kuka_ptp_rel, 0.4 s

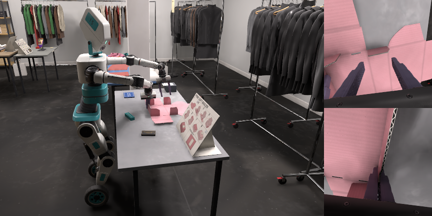R joints 83 15 -108 83 -85 48 -26, 469 61 804, 1 41 -91, -100 -1 -2, 3. L joints 87 18 -96 51 -84 70 -58, 650 125 885, 15 -18 -97, 99 1 15, 71. Torso joints 363. Base. Camera 193 -1927 1628, 18 90 -38, 98 -20 1

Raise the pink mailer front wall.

R: PTP_REL {A1 -0.15, A2 -0.28, A3 -0.10, A4 -0.41, A5 -0.07, A6 0.08, A7 0.01}
R: GRIP(0.0)
L: PTP_REL {A1 -0.06, A2 -2.07, A3 -0.52, A4 -4.31, A5 -0.54, A6 0.72, A7 -1.56}
L: GRIP(91.7)
